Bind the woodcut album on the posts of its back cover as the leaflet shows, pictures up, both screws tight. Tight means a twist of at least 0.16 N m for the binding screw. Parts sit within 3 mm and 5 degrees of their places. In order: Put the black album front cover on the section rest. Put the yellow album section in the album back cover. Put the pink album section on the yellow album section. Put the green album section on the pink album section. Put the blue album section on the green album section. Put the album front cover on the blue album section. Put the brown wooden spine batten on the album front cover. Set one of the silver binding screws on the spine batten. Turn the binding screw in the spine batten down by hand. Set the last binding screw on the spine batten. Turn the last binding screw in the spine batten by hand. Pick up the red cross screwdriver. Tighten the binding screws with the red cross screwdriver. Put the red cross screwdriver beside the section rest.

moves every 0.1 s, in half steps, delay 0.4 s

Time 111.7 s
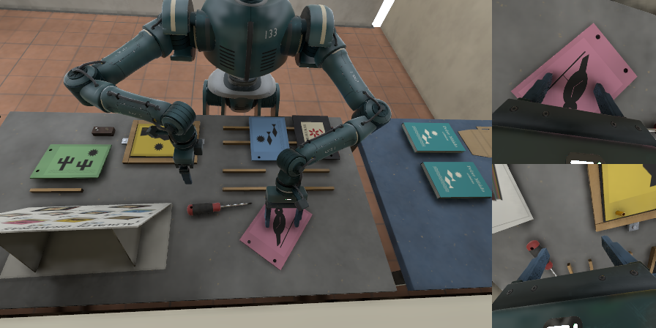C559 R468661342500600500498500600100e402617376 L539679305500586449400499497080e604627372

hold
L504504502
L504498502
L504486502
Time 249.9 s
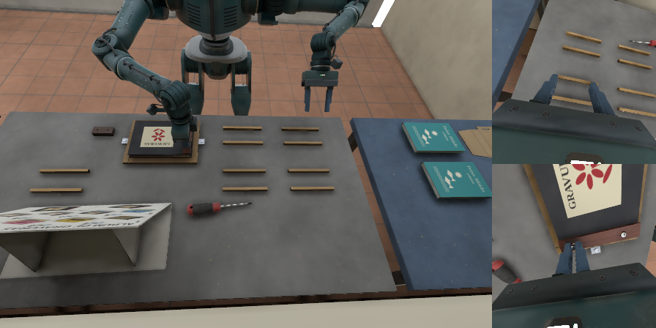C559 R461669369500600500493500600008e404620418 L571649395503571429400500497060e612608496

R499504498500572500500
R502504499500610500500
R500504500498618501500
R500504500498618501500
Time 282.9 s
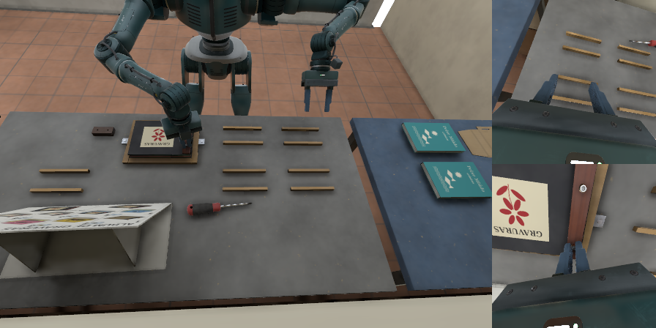C559 R460670369500600500592500539008e405623418 L571649395503571429400500497060e612608496

R503500500497618500500
R503500500497620500500
R503500500499620498500
R503500500499618498500
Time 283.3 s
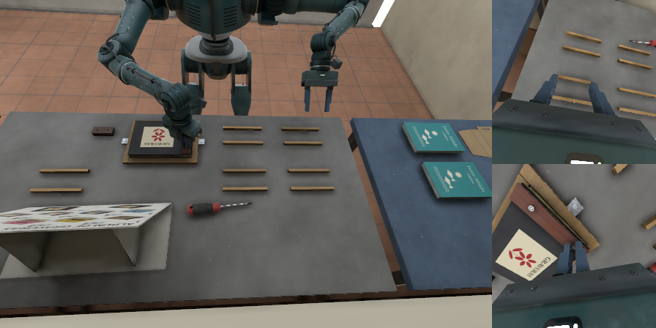C559 R460670369499600500583501444008e406626418 L571649395503571429400500497060e612608496

R502500499499612498500e503510503
R500502500500570500500
R498502501500526500500
hold
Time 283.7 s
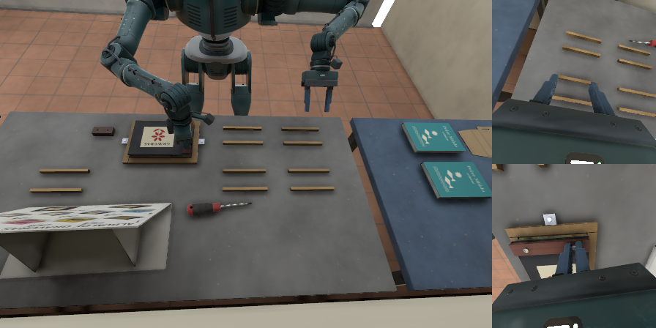C559 R460671369499600500520500402008e407628419 L571649395503571429400501497060e612608496

hold
R498500501501500502514
hold
hold
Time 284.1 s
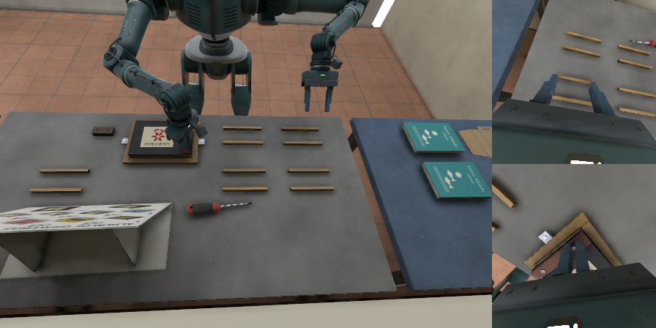C559 R461671368500600500457500410008e407630419 L571649395503571429400500497060e612608496

hold
hold
R500494500
R500488500500498500500
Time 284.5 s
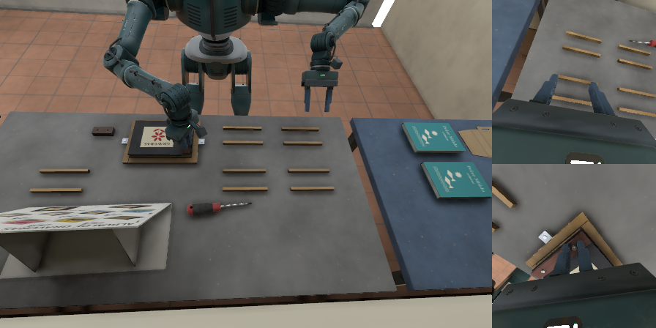C559 R460671369500600500457500410019e408630419 L571649395503571429400500497060e612608496

R498478501497492500500 L499500498500498503500
R493472504497482500538 L498502494501494507496
R480472504496460501500 L493504488504488515500
R469478507491438502500 L488506482508482522500
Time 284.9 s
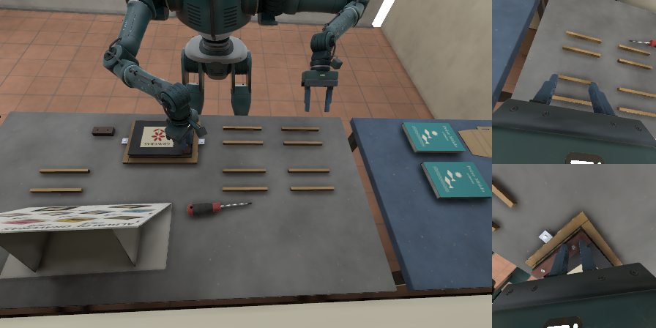C559 R460670369500600500457500410022e408630419 L571649395503571429400500497060e612608496

R464486509490422503500 L484508474509476526500
R459490510488414505500 L483508473509472529500
R458492512488410507500 L484510474509470529500
R456492513488410510500e440484518 L484508474509470529500
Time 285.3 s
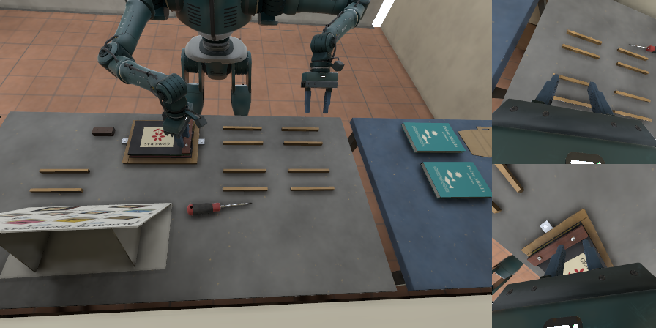C559 R458664369499600497478497403039e405627419 L570650393502573431401493490056e612608494

R458492512487410513500 L486508473511470530500e493498457
R458492512487410516500 L484508471510470528500e492498455
R458492512488410517500 L483510473512468527500e490500456
R458492512488412520500 L484510474512468527500e488502458
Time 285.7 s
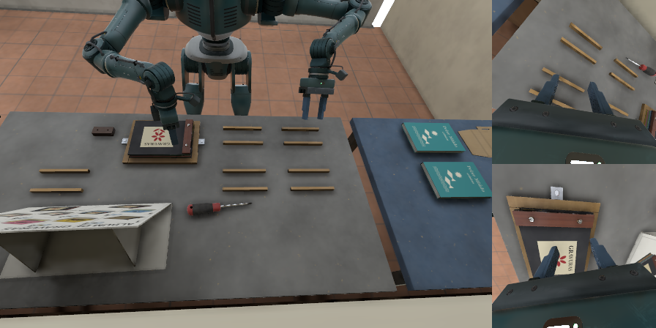C559 R449662372500599487541488410060e393627422 L566651388499577437409474469056e611609485

R458490512488412523500 L483508473510468525500
R458492512486412524500 L484508474510468525500
R456492510488412526500 L483508473510468525500
R458492512487414529500 L486508473512468524500
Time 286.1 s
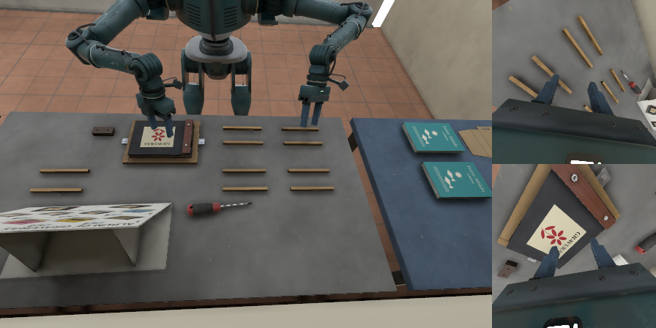C559 R440660375500597477589489456060e380623428 L563653382497582443426460446056e609610476

R459490510487414531500 L486508473513466523500
R459490510485416533500 L484508474513466523500
R458490512487416534500 L484508474513466523500
R456492513486418537500 L484508474512466521500
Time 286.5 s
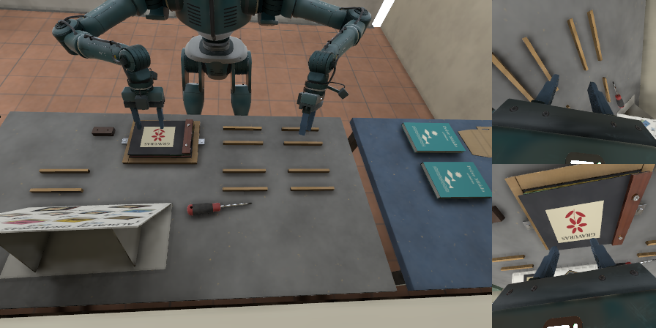C559 R431658377501594467598506520060e370620435 L559655376494586450450454427056e606610467

R458492512486418540500 L483508473512464521500
R458492512485418541500 L483508473514464520500
R458490512484420544500e464482553 L483508473514464520500
R458490512486422545500e466482554 L484508474514464517500
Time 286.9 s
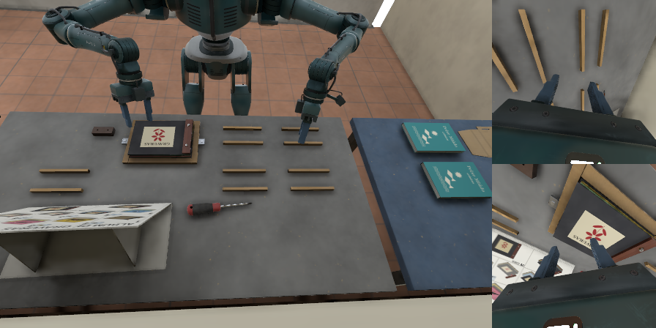C559 R422656380501591458563532571060e361617443 L556657371490590457478456413056e602611459

R458490512485424548500e469486554 L486508473514464517500
R458492512485424548500e470490558 L486510473514464517500
R458488512485424551500e476486556 L484508474514464517500e471498464
R458488512485426554500 L484506474516464516500
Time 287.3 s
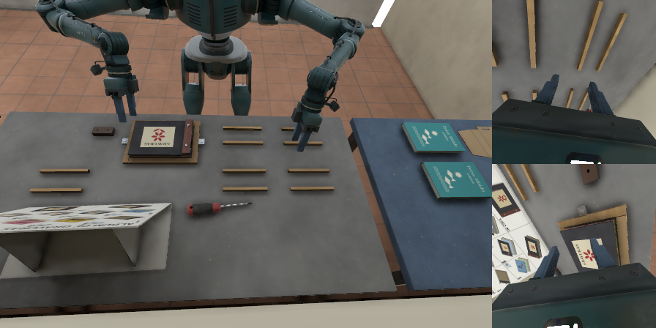C559 R413654382501586449508550586060e353614454 L552658365488592463505464407056e597612451

R458490512485428554500 L484506474516464516500
R459492513485430557500 L484508474516464513500
R460492512485434557500 L484508474516464513500
R462492511486440553500 L485506476515468511500
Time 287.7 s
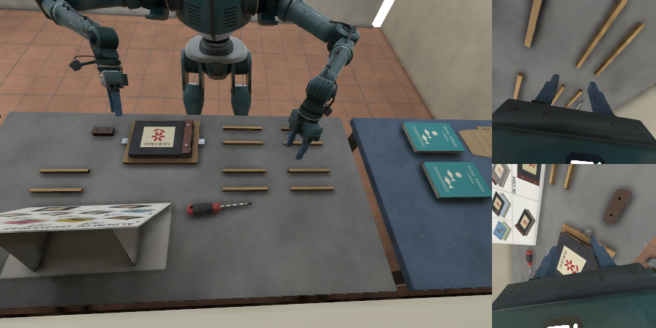C559 R403652385502580440437548561060e347611466 L548660359485595472538479410056e591613443

R471494509489454540500 L490506482511476507500
R481496505492470528500 L494502489507484505500
R491496502496486514500 L498500494503492503500
hold
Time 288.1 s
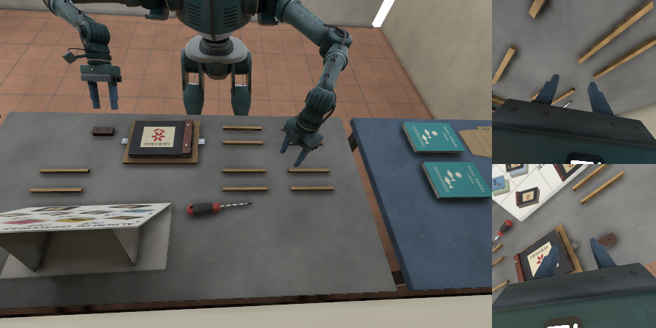C559 R395650388502574432403517516060e343609479 L545662354482596479562495422056e583613436

hold
R500500500500500500500
hold
B500500499
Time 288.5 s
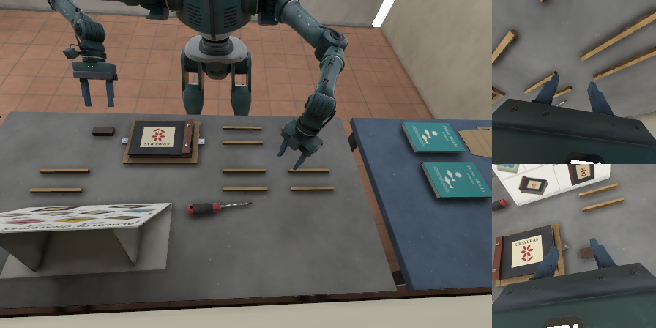C559 R391649389502571429400500497060e343608486 L543662351480596482570501428056e578613433

B502503493
B504509482
B507516468
B511521455
B514526445
B516530437
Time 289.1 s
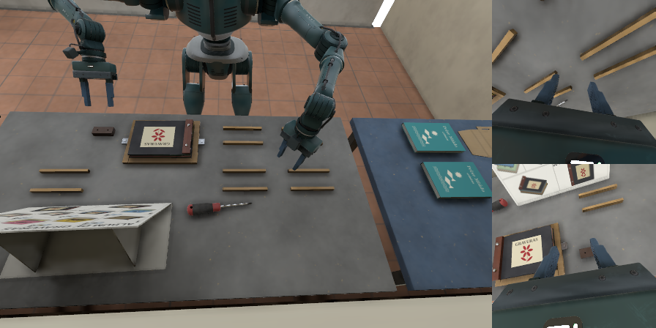C559 R390649389502571429400500497060e343608487 L543662351481596482569500428056e578613432

B517532431
L500500500 B518534427
B518534427
B518533430
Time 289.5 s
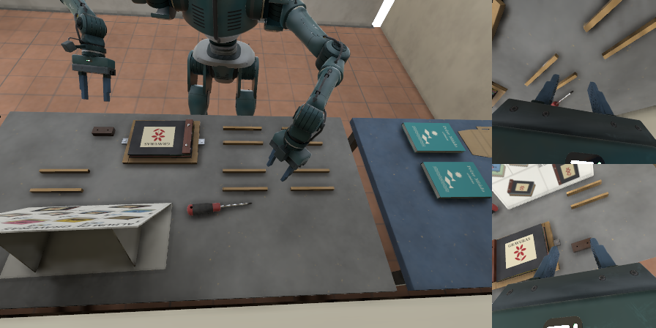C559 R385649397493571429400500510060e350608499 L531662340478596484559500420056e576613416

B516530435
B514527441
B512523451
B509518462
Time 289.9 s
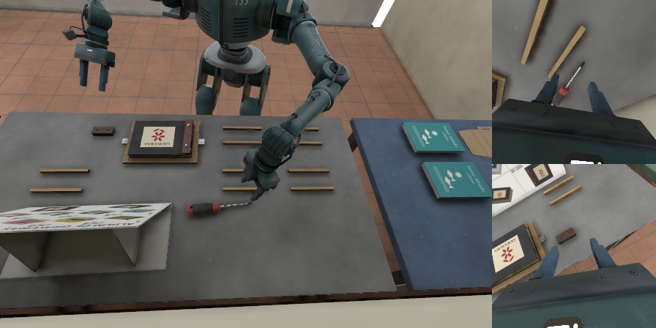C559 R378649411478571433405500531060e365608519 L508663324476596490541500409056e569613389

B506511475
B503505488
hold
hold
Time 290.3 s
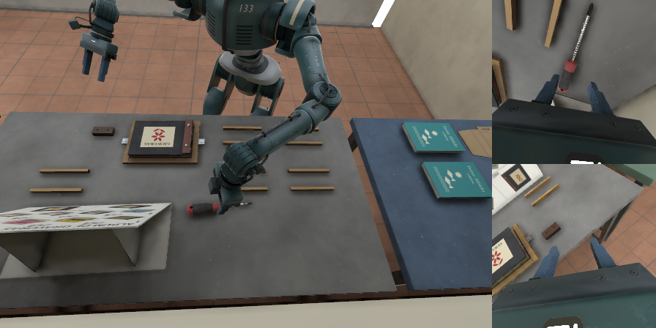C559 R374649424466571438412500547060e381608532 L487663315474596494524500403056e558613368

L497508503500502500500
L491520508500504500500
L485534513499506498500
L483540514499506498500
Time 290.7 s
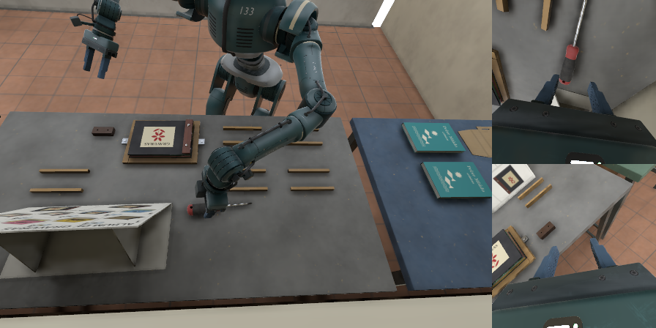C559 R374649427464571439414500551060e386608535 L481663313474596495519500402056e555613363

L485536513500506500500
L489526509500504500500
hold
L498504501
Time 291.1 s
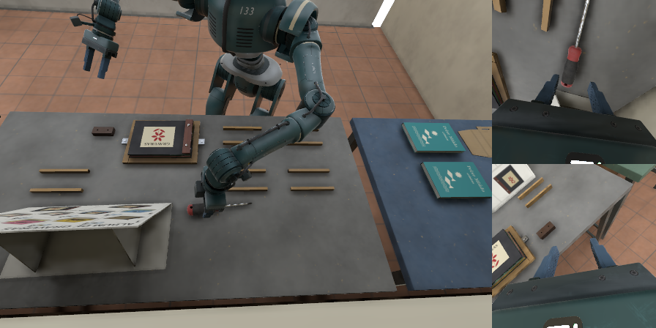C559 R374649427464571439414500551060e386608535 L480666315474596495517500401056e554615363

hold
hold
hold
L502506499
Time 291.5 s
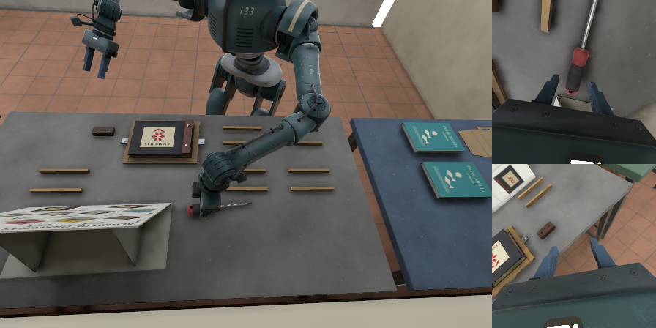C559 R374649427464571439414500551060e386608535 L477672317474597496514500401056e552618363

L502514499
L502522499502498499500
L500528497502496499500
L502530499
L503526500
L502518499
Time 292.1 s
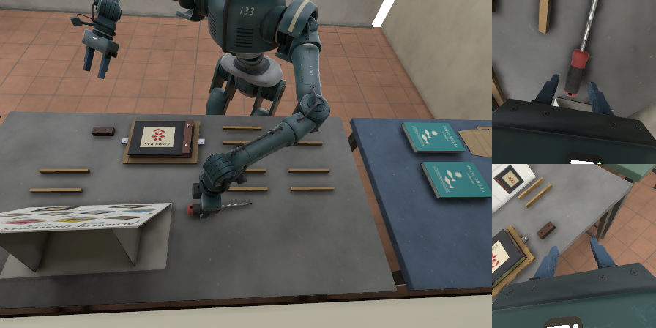C559 R374649427464571439414500551060e386608535 L477674317474597496514500401056e552619363

L500512500
hold
hold
L500502500
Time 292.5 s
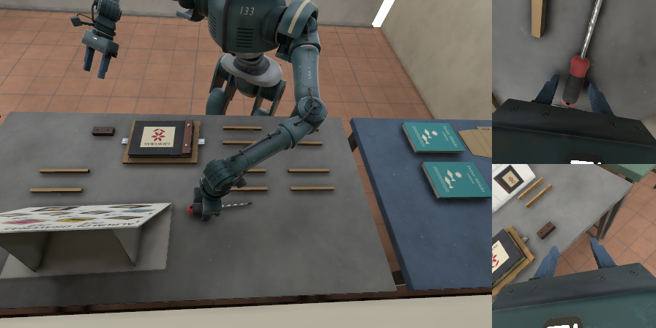C559 R374649427464571439414500551060e386608535 L478680316475597496516501401056e551621364

L500498500500500500460
L498498501500500500460
L500498500500500500460
L500500500500500500460
L500500500
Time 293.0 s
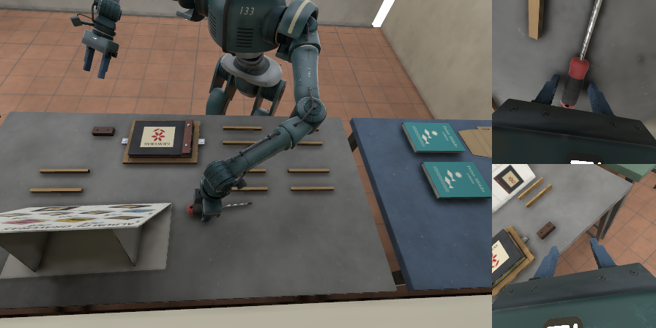C559 R374649427464571439414500551060e386608535 L478681316475597496516501401054e551622364

hold
hold
hold
L500496500
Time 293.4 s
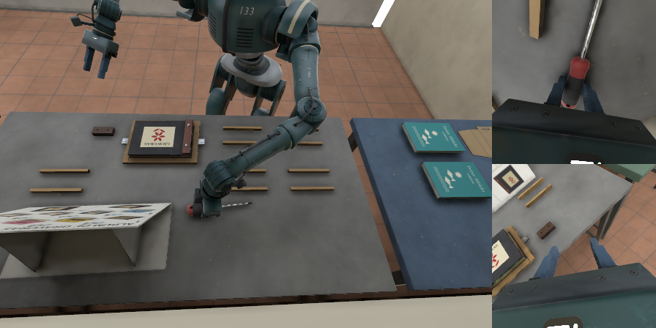C559 R374649427464571439414500551060e386608535 L478680316475597496516501401033e551622364

L500490500
L500474500
L500458500
L500438500e503466495
L502426499500502500500
L513430500499508498500
L528446500500516497500
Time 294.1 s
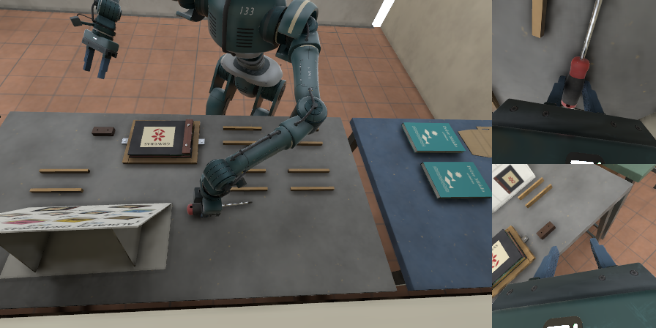C559 R374649427464571439414500551060e386608535 L478678316475597496516500401032e552621364

L551470496499530496500
L569492495501542494500
L580504496502548496500
L586508497502548496500
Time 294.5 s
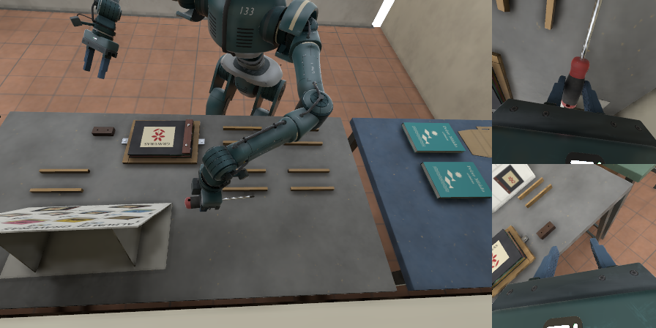C559 R374649427464571439414500551060e386608535 L479664316475597496513500401032e553614363

L586510497502550496500
L584508498500550497500e538498505
L584508495502550499500e539494509
L586508497502550499500
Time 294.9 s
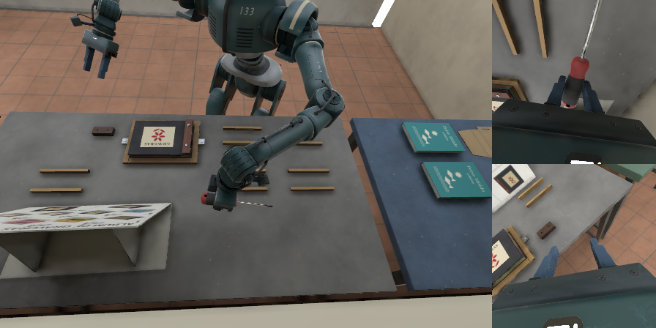C559 R374649427464571439414500551060e386608535 L492661315478597503485500401032e561613363

L586508497503550500500
L584506495504550502500
L581508495504548502500
L574508496504544502500
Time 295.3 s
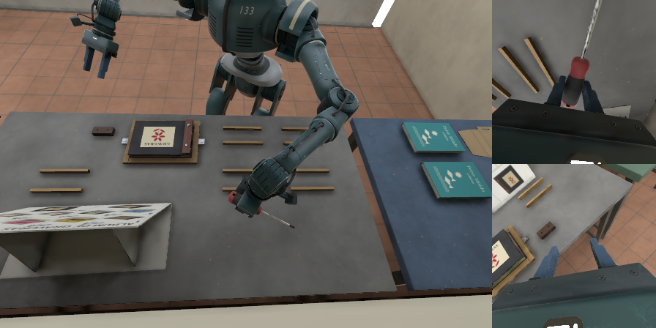C559 R374649427464571439414500551060e386608535 L511663314482598511450501413032e570613365

L558506499501534502500
L538502499501522502500
L517500499501512502500
L504500499500504500500
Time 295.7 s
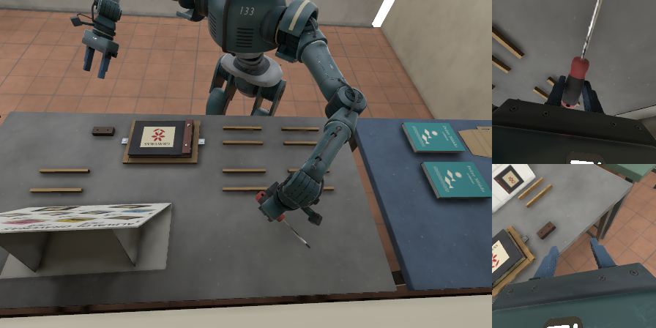C559 R374649427464571439414500551060e386608535 L527664313485597519425501434032e576613366

hold
hold
L500508500
L500520500
